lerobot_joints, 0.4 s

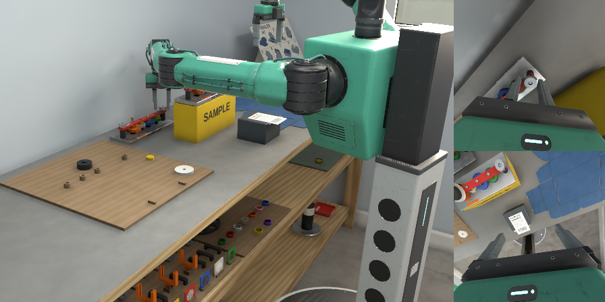R joints 121 34 -93 107 -61 97 -106, 488 -112 1184, 0 0 -100, 0 -100 0, 110. L joints 88 13 -91 49 89 -87 -4, 782 119 928, 0 0 -100, -64 -77 0, 35. Torso joints 608. Base. Camera -630 1278 1496, 63 -68 -38, -72 -69 3
{"right_j1.pos": 120.9, "right_j2.pos": 34.3, "right_j3.pos": -92.6, "right_j4.pos": 107.1, "right_j5.pos": -61.3, "right_j6.pos": 96.6, "right_j7.pos": -106.1, "right_grip.pos": 100, "left_j1.pos": 88.1, "left_j2.pos": 12.9, "left_j3.pos": -90.9, "left_j4.pos": 48.6, "left_j5.pos": 89.5, "left_j6.pos": -87.3, "left_j7.pos": -3.9, "left_grip.pos": 32, "t1.pos": 608.3, "forward.pos": 0.0, "left.pos": 0.0, "turn_left.pos": 0.0}

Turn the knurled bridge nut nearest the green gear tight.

{"right_j1.pos": 121.0, "right_j2.pos": 34.3, "right_j3.pos": -92.5, "right_j4.pos": 106.9, "right_j5.pos": -61.1, "right_j6.pos": 96.8, "right_j7.pos": -106.2, "right_grip.pos": 100, "left_j1.pos": 88.2, "left_j2.pos": 12.8, "left_j3.pos": -91.0, "left_j4.pos": 48.4, "left_j5.pos": 89.7, "left_j6.pos": -87.5, "left_j7.pos": 49.5, "left_grip.pos": 32, "t1.pos": 606.1, "forward.pos": 0.0, "left.pos": 0.1, "turn_left.pos": 0.0}
